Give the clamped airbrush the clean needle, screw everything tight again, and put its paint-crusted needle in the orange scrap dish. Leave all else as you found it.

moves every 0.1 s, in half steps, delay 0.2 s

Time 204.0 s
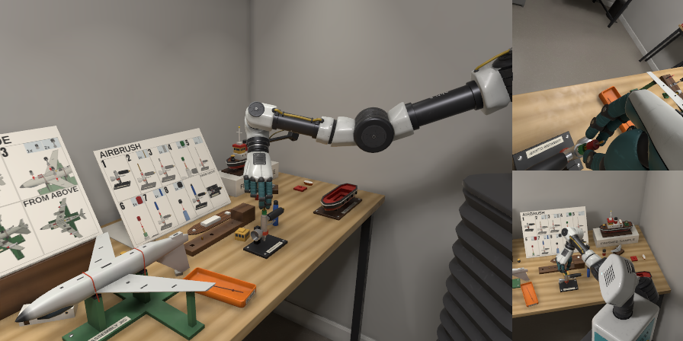C518 R503601481500600500504500400008t515535625i524558625m506558626r490540566l478540560e573549479

Ri500495500m500494499
Rt500505498i499499499m500498498
Rt501511497i499498499m500498498r500500499l501500499
Rt501516495i498496498m500496497r500500497l501500497
Rt501516495i499494498
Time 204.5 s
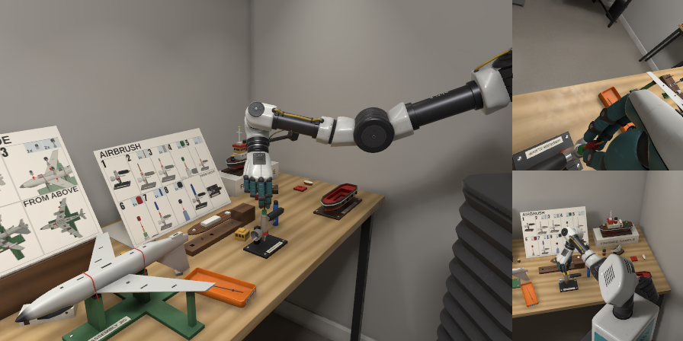C518 R503601481500600500504500400004t515535625i524556626m506554625r490540566l478540560e573549479

R504496497500502500500t501514495m499494497r500500497
R502496496502518500500i499493497r500500497l501500498
R504496497502540500500l501500498
R504496497500556502500m500495498r500500497l500500498
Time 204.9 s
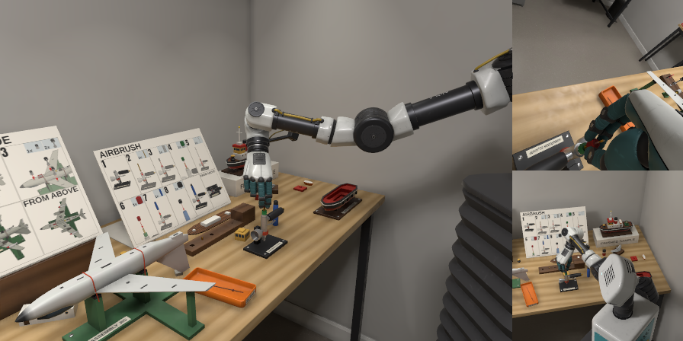C518 R503601481500600500502500400002t515538624i524556626m506554625r490540562l479540557e574551480

R504496497498560502500t501511496i498495498m500496498r500500497l500500498
R502496496498574500500t501510497i498496499l500500498
R503496494500592500500r500501498l500501498
R503496494500608500500m500497499l500501498
